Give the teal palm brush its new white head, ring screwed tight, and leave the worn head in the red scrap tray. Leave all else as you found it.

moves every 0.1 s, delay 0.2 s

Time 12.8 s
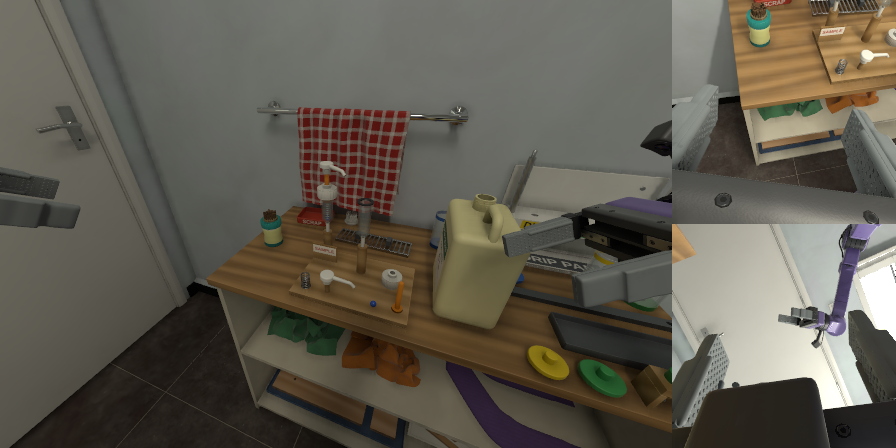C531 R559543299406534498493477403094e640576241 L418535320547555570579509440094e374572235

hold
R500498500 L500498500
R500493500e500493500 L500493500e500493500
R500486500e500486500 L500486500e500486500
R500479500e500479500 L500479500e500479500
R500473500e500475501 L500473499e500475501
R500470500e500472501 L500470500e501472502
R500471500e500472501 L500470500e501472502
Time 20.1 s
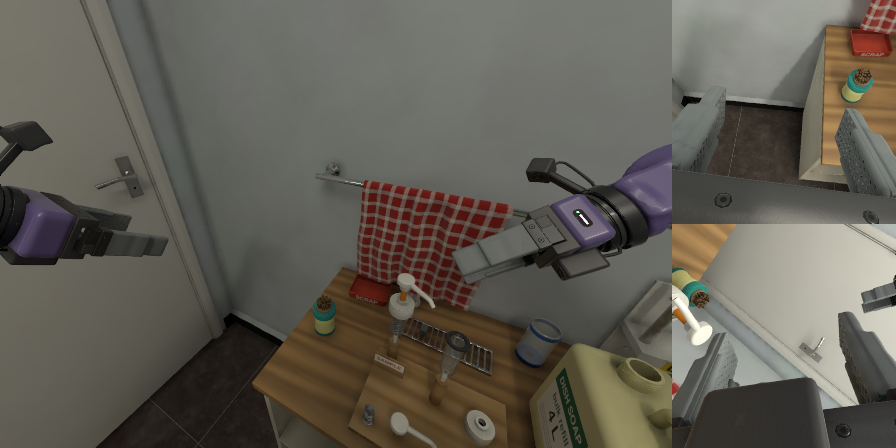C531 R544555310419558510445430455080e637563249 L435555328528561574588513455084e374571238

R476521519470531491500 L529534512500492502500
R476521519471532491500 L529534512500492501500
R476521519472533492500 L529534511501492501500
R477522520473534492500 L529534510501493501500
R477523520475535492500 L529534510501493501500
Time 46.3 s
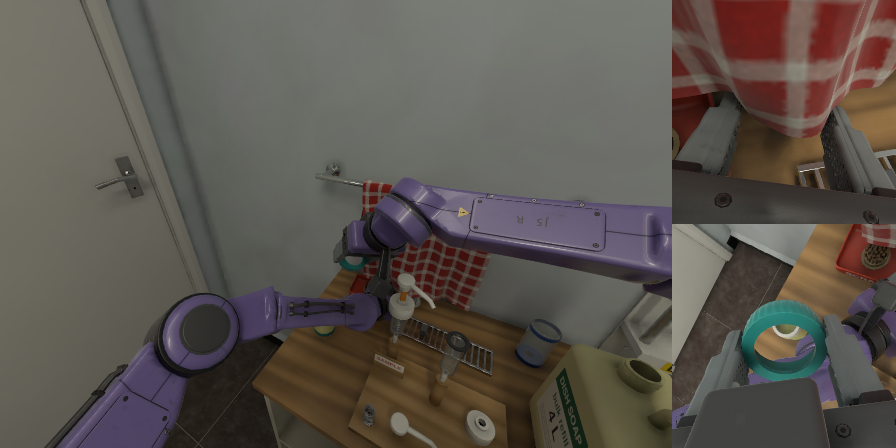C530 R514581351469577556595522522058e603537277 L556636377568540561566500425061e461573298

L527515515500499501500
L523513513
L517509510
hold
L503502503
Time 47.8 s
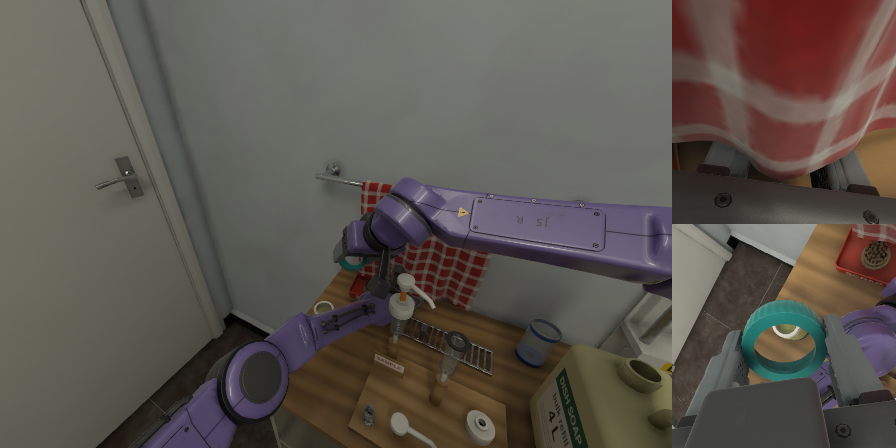C531 R514581351469577556595522522058e603537277 L567642384568541560566500425040e476590293

hold
hold
hold
hold
hold
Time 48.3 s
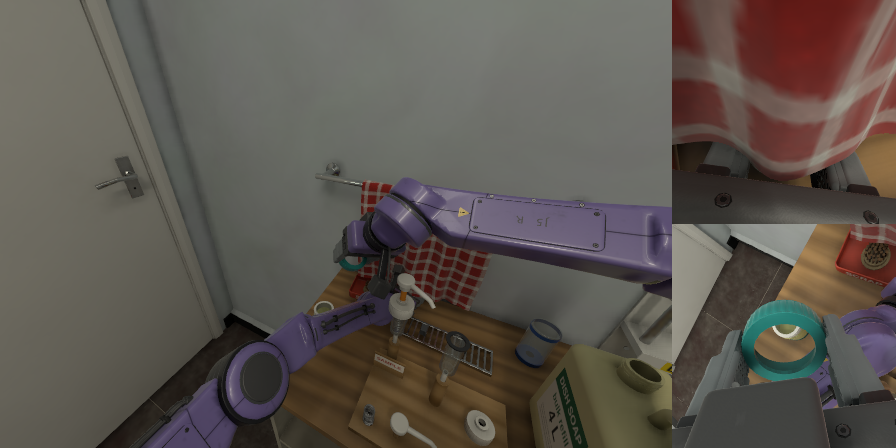C531 R514581351469577556595522522058e603537277 L567642384568541560566500425039e476590293

hold
L493492496500501499500
L484484492499502499500
L472478487498504499500
L466479482497506499500
L464481481497507499500
L465482483497507499500
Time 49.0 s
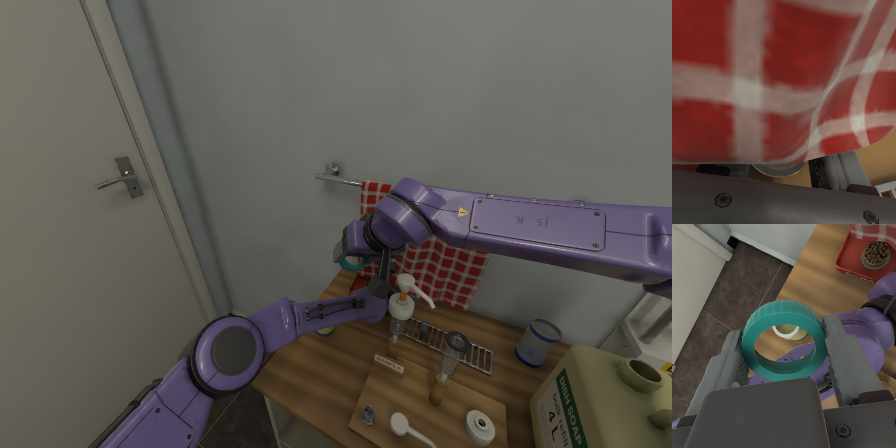C531 R514581351469577556595522522058e603537277 L559636380571541557564498423039e463579298

L460481486497508499500
L454480488497508500500
L447479490498508501500
L445480490499508501500
L445482488500507501500
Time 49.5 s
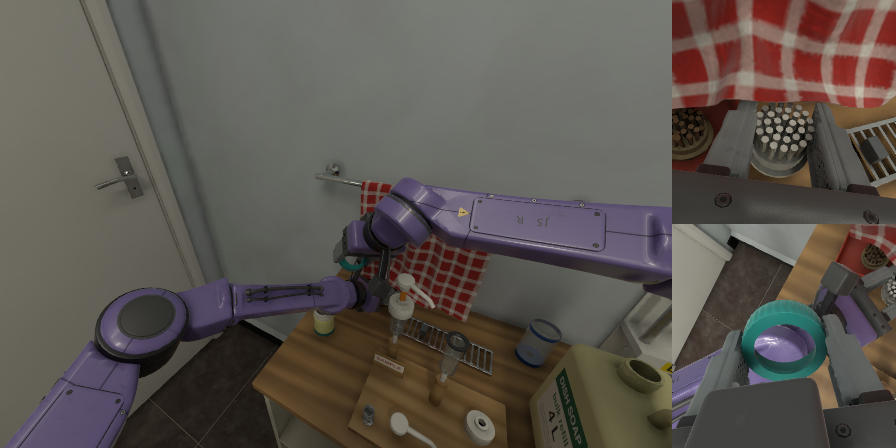C531 R514581351469577556595522522058e603537277 L540627374577543548555494417039e438571299

L446484485500507500500e443500484
L445486481501506500500e441505479
L444487479503506500500e442508475
L447490478504506500500
L452494479504506500500
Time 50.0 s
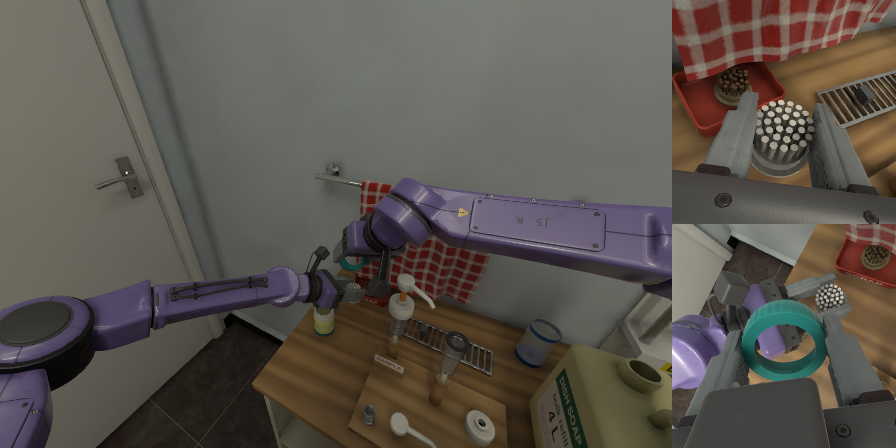C531 R514581351469577556595522522058e603537277 L516620366581543541547496412039e412571291

L465503483
L477510489502503500500
L489510494
hold
hold
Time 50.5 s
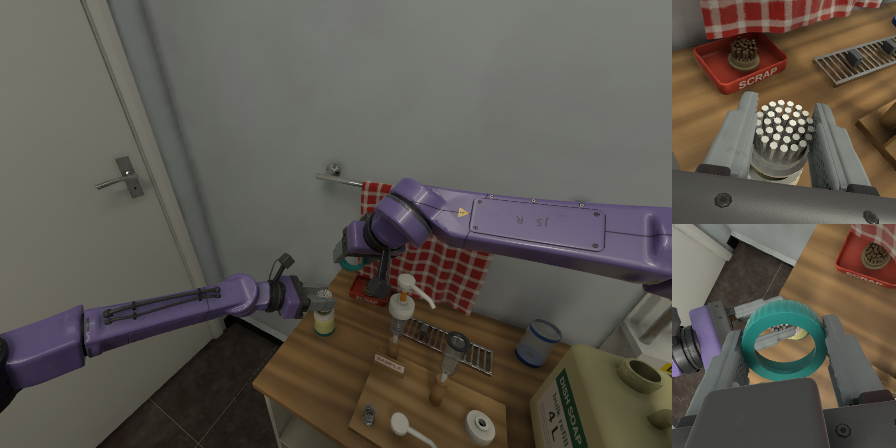C531 R514581351469577556595522522058e603537277 L501621360583541538541500409039e398576282

hold
hold
hold
hold
hold
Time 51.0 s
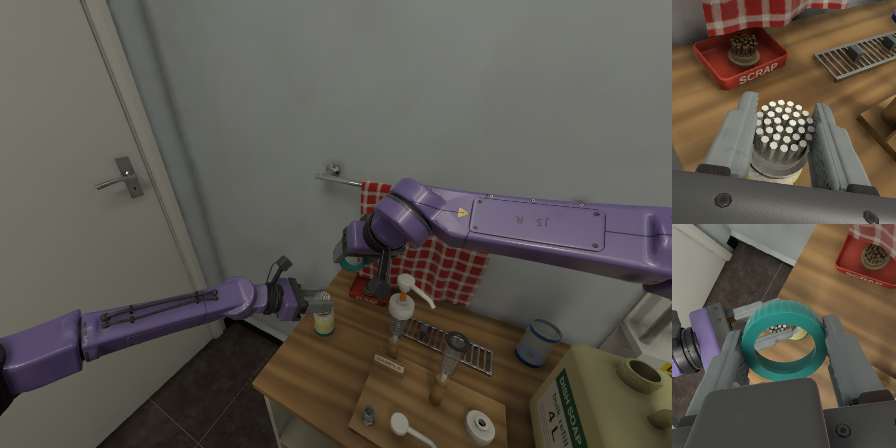C531 R514581351469577556595522522058e603537277 L501621360583541538541500409039e398576282

L500500500
hold
hold
hold
hold
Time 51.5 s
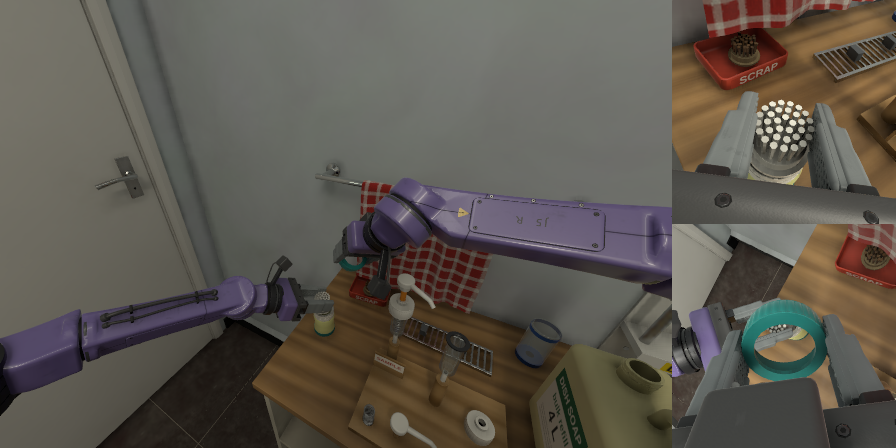C531 R514581351469577556595522522058e603537277 L501621360583541538541500409039e398576282

hold
hold
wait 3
L502501501
L504502502
hold
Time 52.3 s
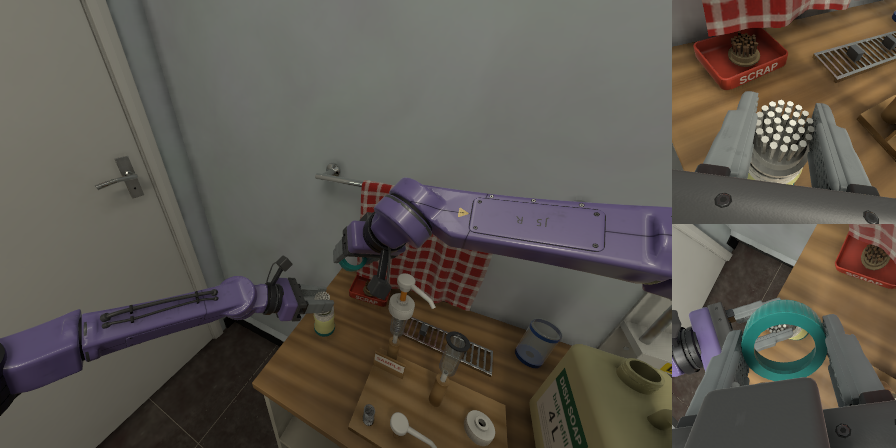C531 R514581351469577556595522522058e603537277 L501621360583541538541500409039e398576282

L502502501
L500503500
L500504499
L500504500
L500504500
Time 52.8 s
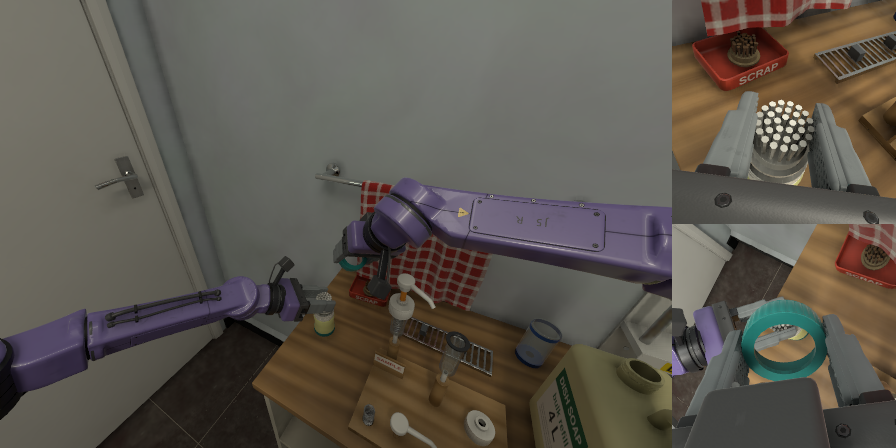C531 R514581351469577556595522522058e603537277 L502622360583541538541500409039e399577283

L500504500
hold
hold
L500501500500500500534
hold
